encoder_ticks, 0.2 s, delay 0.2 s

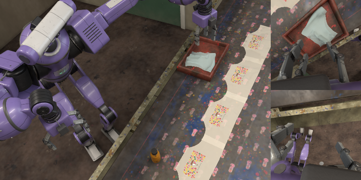R joints 128 83 -68 123 -69 97 -109, 481 -154 221, 0 0 -100, 0 -100 0, 128. L joints -32 94 67 78 99 -93 -18, 423 664 149, 1 -1 -100, -7 -100 1, 70. Torso joints 301. Camera 1105 -122 1086, -56 27 -78, 61 78 -17
3509,2995,1269,3450,1268,3150,812,128,1686,3122,2815,2933,3177,988,1845,70,301

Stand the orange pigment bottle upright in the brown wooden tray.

3507,2994,1268,3450,1267,3149,812,128,1738,3112,2776,2932,3189,998,1874,70,302
